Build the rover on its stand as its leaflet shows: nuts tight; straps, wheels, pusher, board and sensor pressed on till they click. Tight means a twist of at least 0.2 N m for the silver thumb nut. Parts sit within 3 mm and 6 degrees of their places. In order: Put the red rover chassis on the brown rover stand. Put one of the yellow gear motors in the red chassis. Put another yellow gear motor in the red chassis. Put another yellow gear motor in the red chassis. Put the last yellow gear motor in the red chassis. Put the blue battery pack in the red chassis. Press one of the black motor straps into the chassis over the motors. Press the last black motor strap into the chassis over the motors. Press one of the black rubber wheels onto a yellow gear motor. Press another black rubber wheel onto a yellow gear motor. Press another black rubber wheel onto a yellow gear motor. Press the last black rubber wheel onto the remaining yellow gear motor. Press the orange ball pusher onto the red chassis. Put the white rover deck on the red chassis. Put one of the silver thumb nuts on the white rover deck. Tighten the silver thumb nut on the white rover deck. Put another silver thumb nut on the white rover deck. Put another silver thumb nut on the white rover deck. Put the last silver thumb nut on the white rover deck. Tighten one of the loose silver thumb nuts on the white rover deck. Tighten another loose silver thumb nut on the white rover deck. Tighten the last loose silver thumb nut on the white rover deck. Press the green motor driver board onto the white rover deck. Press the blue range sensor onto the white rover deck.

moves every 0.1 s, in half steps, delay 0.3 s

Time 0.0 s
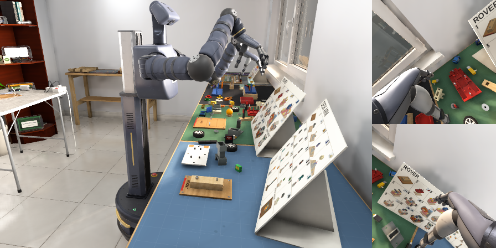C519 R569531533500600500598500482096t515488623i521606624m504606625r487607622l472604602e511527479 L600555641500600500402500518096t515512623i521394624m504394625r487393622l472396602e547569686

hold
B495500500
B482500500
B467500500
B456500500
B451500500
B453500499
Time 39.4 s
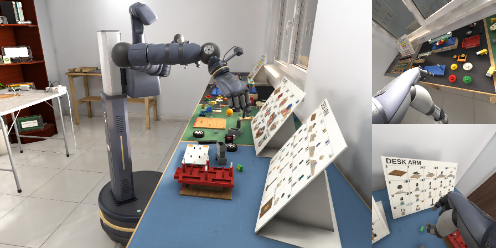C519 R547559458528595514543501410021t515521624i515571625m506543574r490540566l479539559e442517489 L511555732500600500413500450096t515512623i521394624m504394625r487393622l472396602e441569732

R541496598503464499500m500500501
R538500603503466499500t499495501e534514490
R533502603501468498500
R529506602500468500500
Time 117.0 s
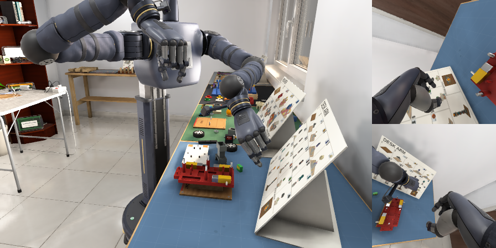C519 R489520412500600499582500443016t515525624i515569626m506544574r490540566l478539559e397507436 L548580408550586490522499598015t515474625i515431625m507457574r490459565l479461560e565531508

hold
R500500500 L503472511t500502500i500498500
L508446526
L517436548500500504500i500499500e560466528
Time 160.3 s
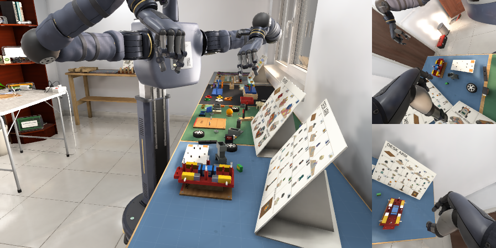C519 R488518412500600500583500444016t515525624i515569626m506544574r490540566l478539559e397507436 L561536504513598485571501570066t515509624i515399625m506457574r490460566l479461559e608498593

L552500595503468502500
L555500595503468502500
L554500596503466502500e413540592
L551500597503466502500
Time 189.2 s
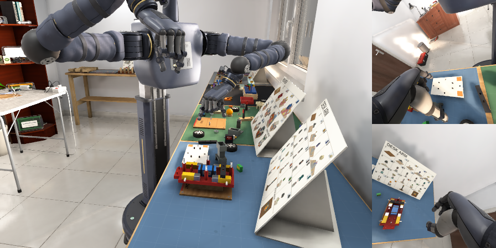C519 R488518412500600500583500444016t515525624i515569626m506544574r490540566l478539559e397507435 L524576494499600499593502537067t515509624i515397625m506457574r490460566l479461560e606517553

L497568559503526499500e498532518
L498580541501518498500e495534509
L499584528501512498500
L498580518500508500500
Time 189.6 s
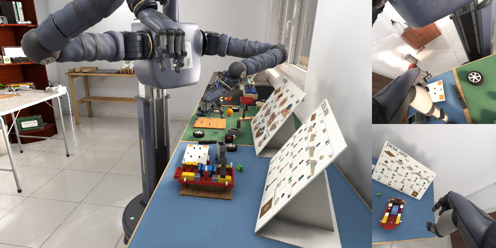C519 R488518412500600500583500444016t515525624i515569626m506544574r490540566l478539559e397507435 L523586513499600499599501510067t515509624i515397625m506457574r490460566l479461560e607523562

L498566511500504500500
L501550506
L502526501
L500508500
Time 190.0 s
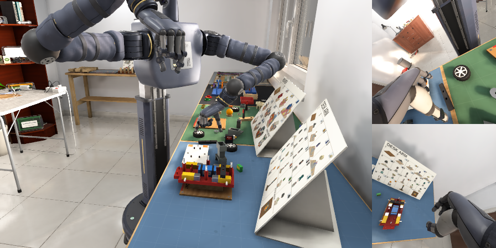C519 R488518412500600500583500444016t515525624i515569626m506544574r490540566l478539559e397507436 L523603517500600500600500504067t515509624i515397625m506457574r490460566l479461560e606532563

hold
hold
hold
hold
hold
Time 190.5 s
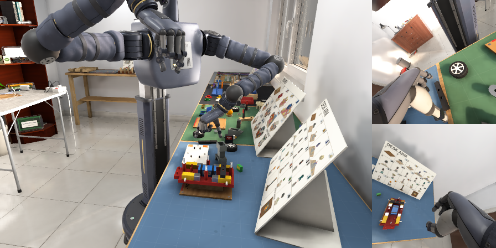C519 R488518412500600500583500444016t515525624i515569626m506544574r490540566l478539559e397507436 L523607517500600500600500504067t515509624i515397625m506457574r490460566l479461560e605534563

L500514500
L500528500
L500532500500502500500
L500528500
L500516500
hold
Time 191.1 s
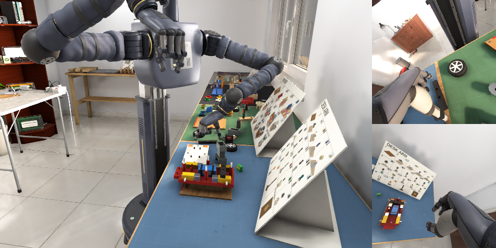C519 R488518412500600500583500444016t515525624i515569626m506544574r490540566l478539559e397507436 L523611517500600500600500503067t515509624i515397625m506457574r490460566l479461560e604536563

hold
Lt500494501i500504501
Lt500493501i500505501
Li500506500
L500502500t500496500i500506500
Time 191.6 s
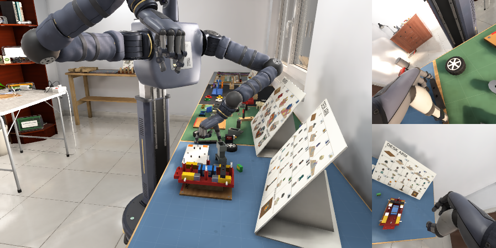C519 R488518412500600500583500444016t515525624i515569626m506544574r490540566l478539559e397507436 L523613517500600500600500503066t515508624i515398625m506457574r490460566l479461560e604537562

Li500505500
Lt500497500i500508501
Lt499495501i500510502
Lt500481501i501524502m500500497r500500497l500500498
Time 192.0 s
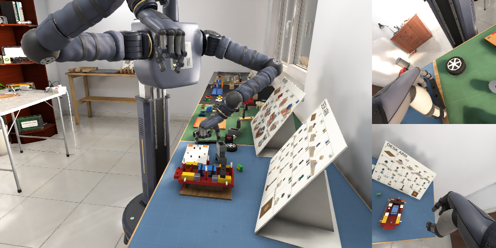C519 R488518412500600500583500444016t515525624i515569626m506544574r490540566l478539559e397507436 L523613517500600500600500503057t516502625i515402625m506457574r490460566l479461560e604537563

Lt501467499i502536499
Lt502464498i503539498m500500497r500500497l501500497
Lm500500497r500500497
Lm500500497r500500497l501499497
L502502501i502538497m500500497r500500497
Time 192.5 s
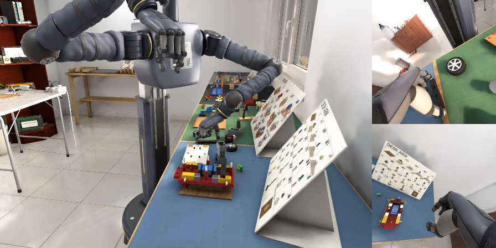C519 R488518412500600500583500444016t515525624i515569626m506544574r490540566l478539559e397507436 L523613517499600500600501503053t515499625i515405625m506457572r490460563l479461558e604537563

L502500501m500500497r500500497l500500498
Lm500500497l500500498
L502496501m500500497r500499497l500500498
L500488500
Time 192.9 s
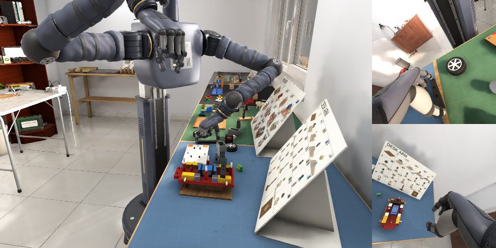C519 R488518412500600500583500444016t515525624i515569626m506544574r490540566l478539559e397507436 L523613517499600500600501503053t515499625i515405625m506457568r490460560l479460554e604537563

L500474500m500499498l500499498e505482496
L500462500e509472496
L500456500m500499498r499499499e507476500
L500458500e506480501
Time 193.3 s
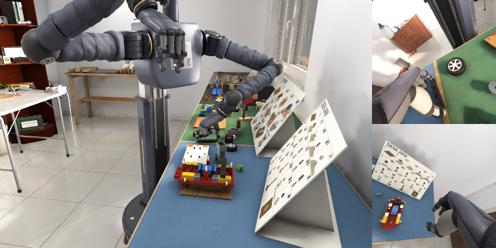C519 R488518412500600500583500444016t515525624i515569626m506544574r490540566l478539559e397507436 L523611517500600500600500503053t516500625i515406625m506457565r491459557l479460552e604537563

L500476500
L500492500
hold
hold
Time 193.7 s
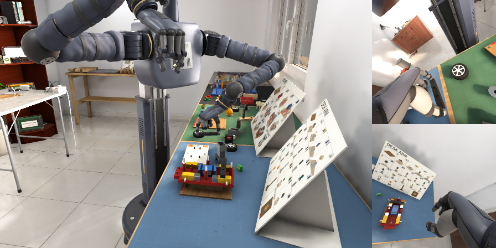C519 R488518412500600500583500444016t515525624i515569626m506544574r490540566l478539559e397507436 L523602517500600500600500503054t516500625i515406625m506455563r490458556l478459551e606531562

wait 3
L498474492500496500500
L495446481500490500500
L492430463500482500500
L487430445500476500500
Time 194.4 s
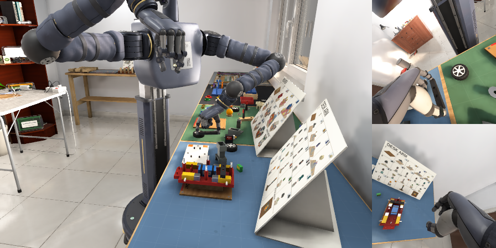C519 R488518412500600500583500444016t515525624i515569626m506544574r490540566l478539559e397507435 L523602517500600500600500503054t516500625i515406625m506455563r490458556l478459551e606531562

L484448431500470500500
L483470421500466500500e487484448
L482486419500464500500
L481494420498464499500
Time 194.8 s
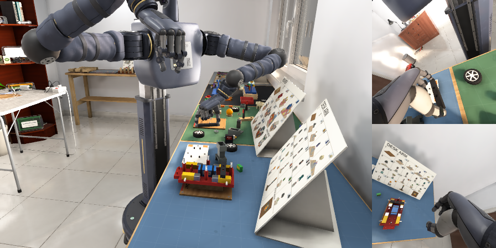C519 R488518412500600500583500444016t515525624i515569626m506544574r490540566l478539559e397507435 L521589509500600500599500515054t516500625i515406625m506455563r490458556l478459551e606525558

L481498420497464501500
L481500420497464501500
L483500421500464500500
L483500421500462500500
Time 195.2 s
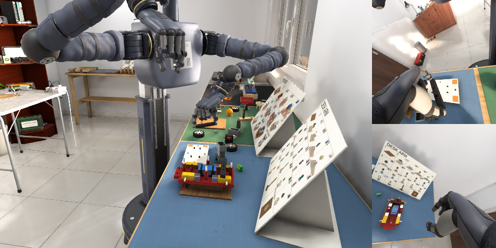C519 R488518412500600500583500444016t515525624i515569626m506544574r490540566l478539559e397507436 L517584492500600500591499541054t516500625i515406625m506455563r490458556l478459551e603524547

L481500420498462499500
L481500420498464499500
L483500421498464499500e459510449
L483500421498464499500e456508449
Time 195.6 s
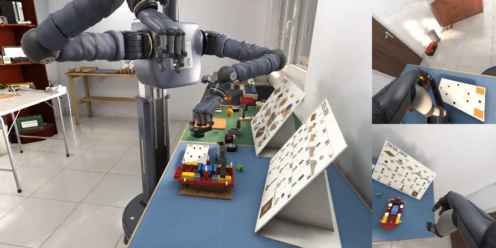C519 R488518412500600500583500444016t515525624i515569626m506544574r490540566l478539559e397507436 L513584474500600500576500564054t516500625i515406625m506455563r490458556l478459551e596526536

L483500421498464499500e452510452
L481500420498464499500e446510450
L481502420498464499500
L483504421498464499500
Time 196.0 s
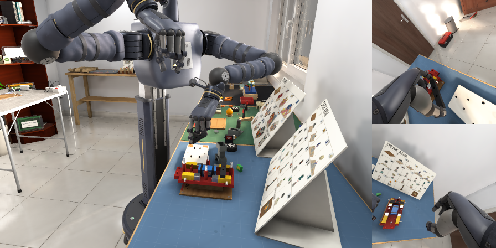C519 R488518412500600500583500444016t515525624i515569626m506544574r490540566l478539559e397507436 L509584457500600500556499583054t516500625i515406625m506455563r490458556l478459551e587529524

L486512428498466499500
L487522438498472499500
L491536464499484497500e457530486
L498542487499494497500e475544503
